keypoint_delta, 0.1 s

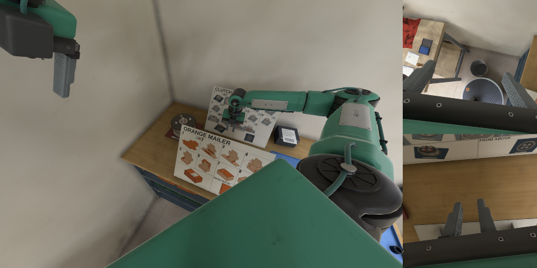R 168 568 534, 0 100 1, 95 0 -30, 24. L -249 96 152, -56 80 -21, 25 40 88, 110. Base. Head -30 49. Camera 715, 0 75 66, 100 0 0

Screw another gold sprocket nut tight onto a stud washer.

R557500471499501489503500504 L500500500 B500500500 E501500
